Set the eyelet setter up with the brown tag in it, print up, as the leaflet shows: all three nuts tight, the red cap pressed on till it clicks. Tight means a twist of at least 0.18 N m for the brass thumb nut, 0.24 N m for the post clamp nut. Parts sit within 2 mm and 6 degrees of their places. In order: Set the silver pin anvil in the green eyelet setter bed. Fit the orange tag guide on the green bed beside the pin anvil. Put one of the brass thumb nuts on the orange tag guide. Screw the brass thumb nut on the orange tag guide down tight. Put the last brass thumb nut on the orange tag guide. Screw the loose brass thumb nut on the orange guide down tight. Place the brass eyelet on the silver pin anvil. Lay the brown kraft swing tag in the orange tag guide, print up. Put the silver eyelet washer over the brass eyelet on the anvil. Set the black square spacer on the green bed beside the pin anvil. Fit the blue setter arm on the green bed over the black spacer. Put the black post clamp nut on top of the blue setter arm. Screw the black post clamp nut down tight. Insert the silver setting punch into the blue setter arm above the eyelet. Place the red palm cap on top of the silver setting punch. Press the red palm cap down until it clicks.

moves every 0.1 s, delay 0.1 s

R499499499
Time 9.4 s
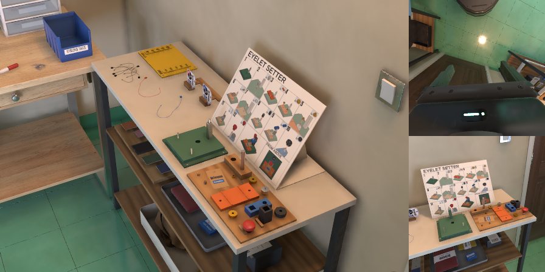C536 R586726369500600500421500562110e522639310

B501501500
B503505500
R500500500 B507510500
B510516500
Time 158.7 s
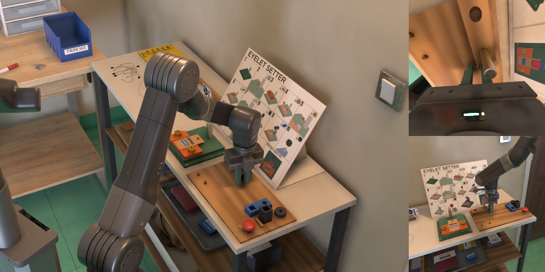C536 R529781572500600500595500532017e481659526

R506501501
R506501501
R506501501
R505501501
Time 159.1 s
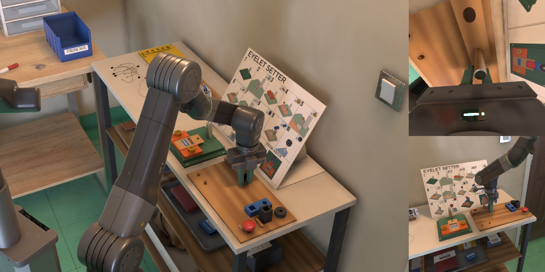C536 R532781573500600500595500532017e482660526

R505501501
R505501501
R506501501
R506501501
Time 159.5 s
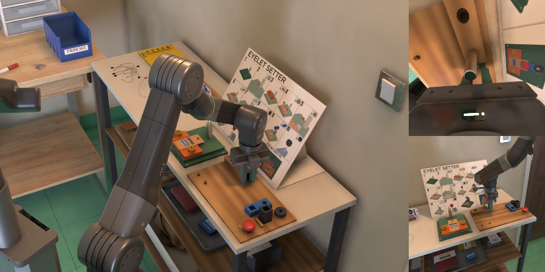C536 R534781574500600500595500532017e483661527

R505501501
R505501501
R506501501
R506501501
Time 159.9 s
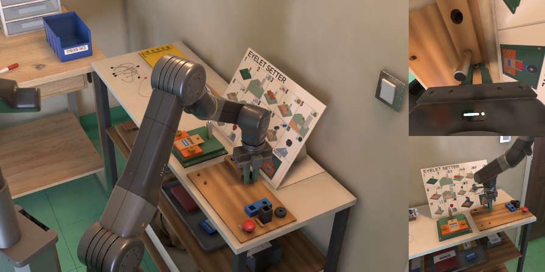C536 R536781575500600500595500532017e484662528

R506501501
R505501501
R505501501
R505501501
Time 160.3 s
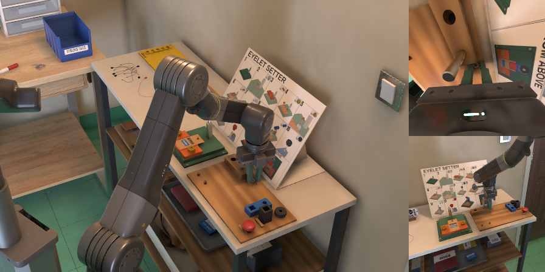C536 R539781575500600500595500532017e486663528

R505501501
R505501501
R505501501
R504501500
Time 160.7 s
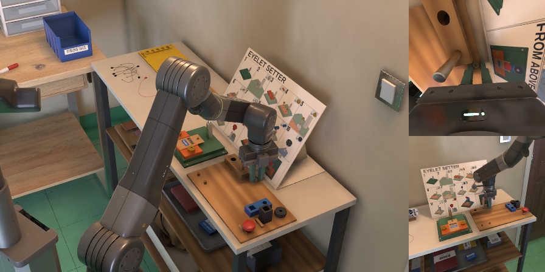C536 R541781576500600500595500532017e487664529

R502499500
R500496499500499500500
R499494499500494500500
R499493499500489500500
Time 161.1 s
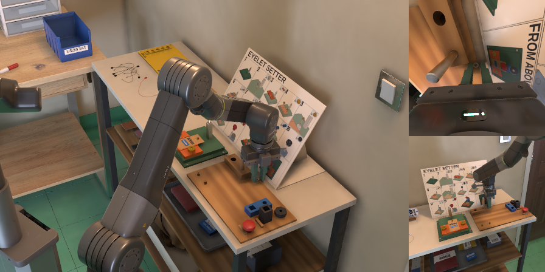C536 R542781576500600500595501533018e488664529

R499495500500485500500
R499497500501482500500
R499497500501481500500
R499497499500481500500
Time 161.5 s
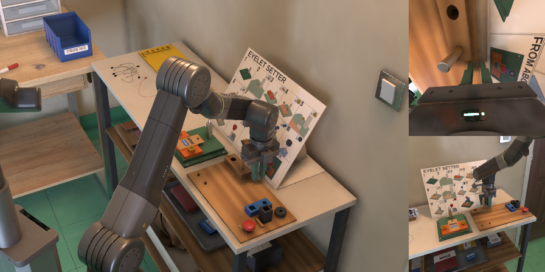C536 R542779577500600500585500552018e487663528

R499497500500481500500
R499498500500481500500
R499498500500482500500
R499497500500482500500
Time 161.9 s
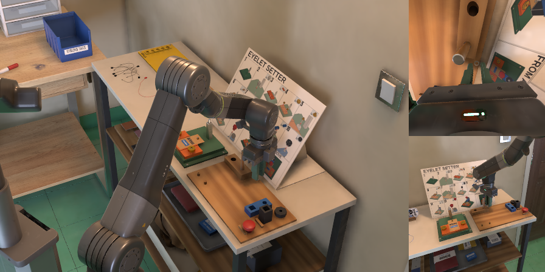C536 R542778577500600500566500575018e487663528

R499497500500481500500
R499497499500481500500
R499498499500482500500
R499498500500482500500
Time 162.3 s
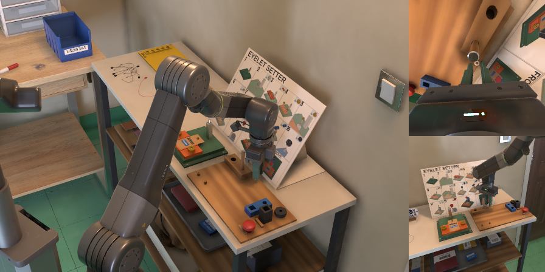C536 R541777577500600500542500591018e486663528

R499497500500481500500
R499497500500482500500
R499498500500484500500
R499498500500486500500
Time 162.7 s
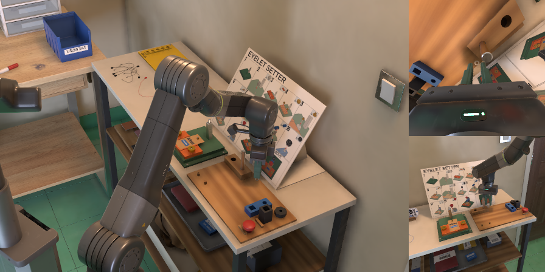C536 R541776577500600500516500599018e486662527

R499499499500492500500
R499499499
hold
hold
R500505499501497500500
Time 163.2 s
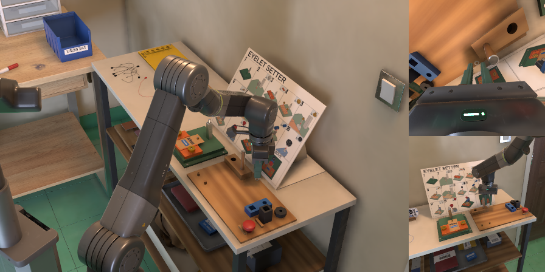C536 R541776577500600499502501600018e486662527

R501510499501494500500
R500511499500495500500
R500508499
R499505499500499500500
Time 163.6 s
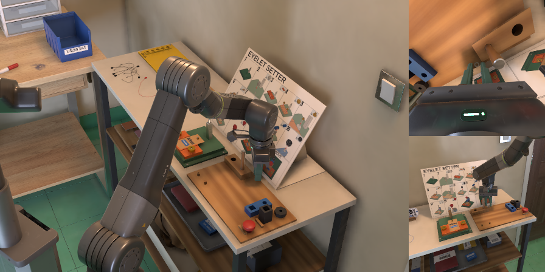C536 R541779577500600500496500600018e487664528

R499503499
R499502501
R500501502
R500501504
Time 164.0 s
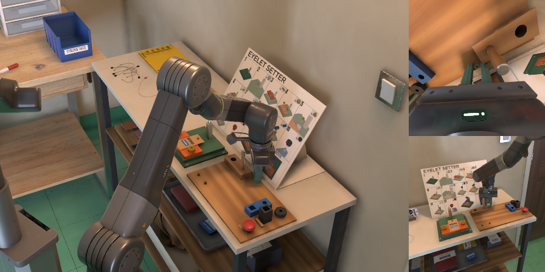C536 R541781577500600500495500600018e487664529

R499501505
R499501504
R499500503
hold
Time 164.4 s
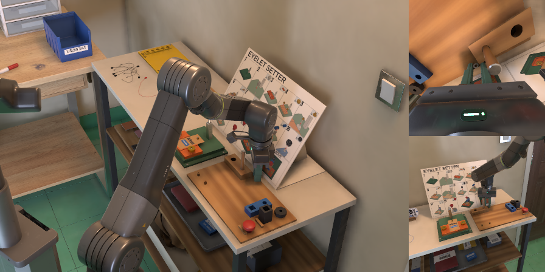C536 R541781579500600500496500600017e487665530

hold
hold
R499500500
R499500502
R499500503
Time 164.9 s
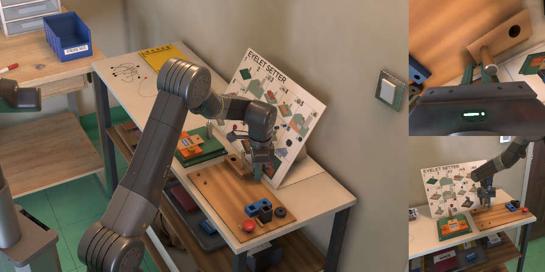C536 R541781580500600500496500600018e487665531

R499500503
R499500503
R500500503
R500500503
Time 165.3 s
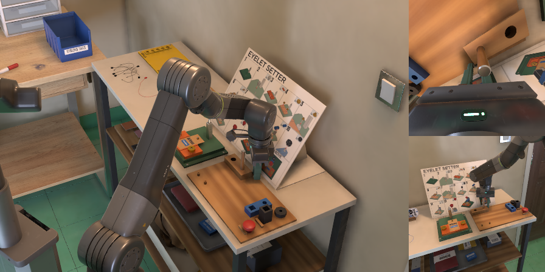C536 R541781581500600500495500600017e487666531

R499500503
R499500503
hold
R500501501
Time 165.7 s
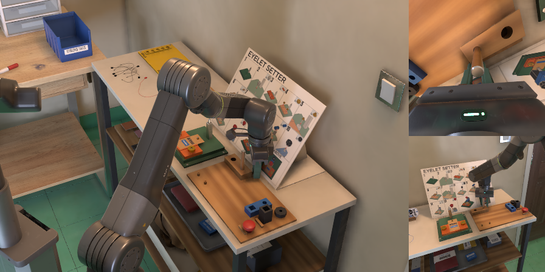C536 R541781583500600500495500600017e487667532

hold
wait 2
R500500498
R500499498
R500497498
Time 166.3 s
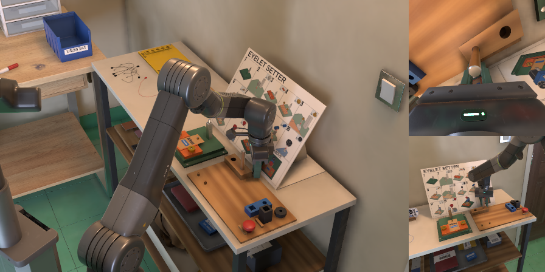C536 R541781583500600500495500600017e487667532

R500495499500499499500
R500494499500495499500
R500495499500490500500
R501496500500487500500
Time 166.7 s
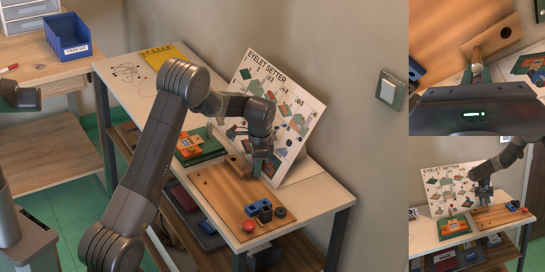C536 R541780583500600500490500600018e487666532

R501497500500484500500
R501497500500483500500
R501497500500484500500
R501498500500485500500
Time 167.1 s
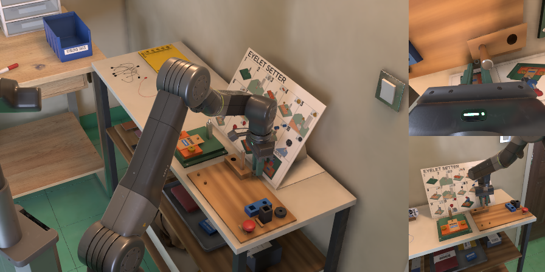C536 R542778583500600500467500594018e487666531

R501499500500487500500
R501500500500492500500
hold
hold
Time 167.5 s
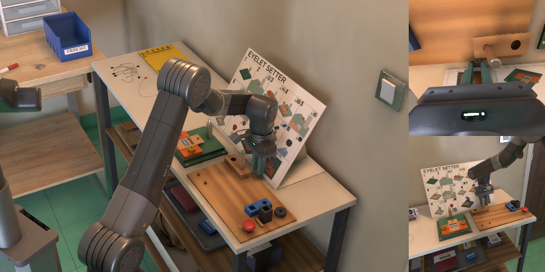C536 R542778584500600500452500588018e487666532

hold
R500503500
R500506501
R500507501
R499506500
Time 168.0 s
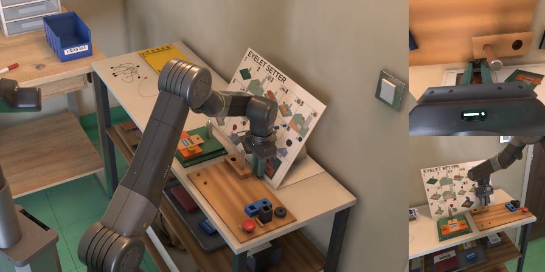C536 R543780584500600499452500588018e488667532

R498503499
R498500498
hold
hold
R499499499500500500493
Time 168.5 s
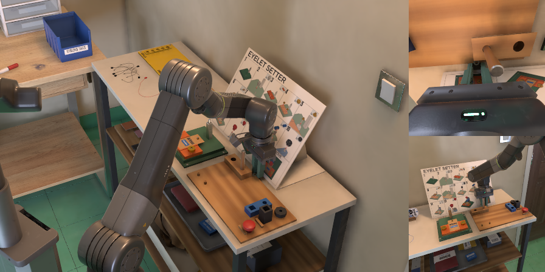C536 R542782584500600500452500588018e488668533

hold
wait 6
R499499499500500500509
hold
hold
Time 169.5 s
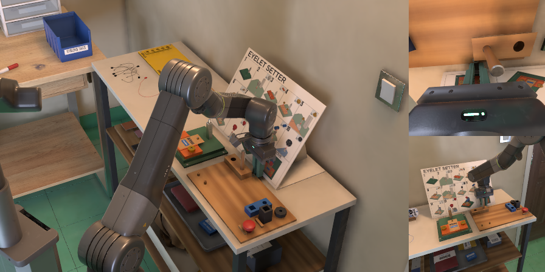C536 R542782584500600500452501588010e488667533

hold
hold
hold
R499497499
R499491499
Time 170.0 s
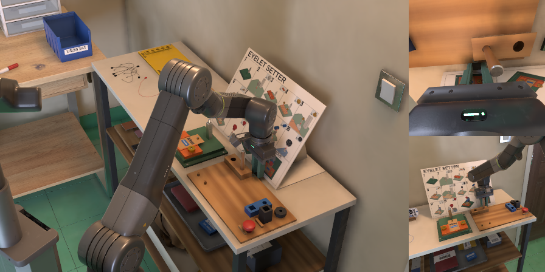C536 R542781584500600500452500588019e488667533

R499487499
R499487499
R500490500
hold
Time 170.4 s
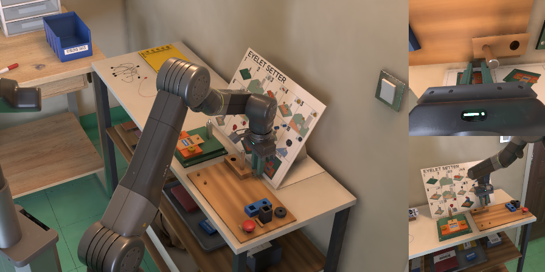C536 R542777584500600500452500588020e487666531

hold
hold
R498500497500506500497
R496501495500513500500
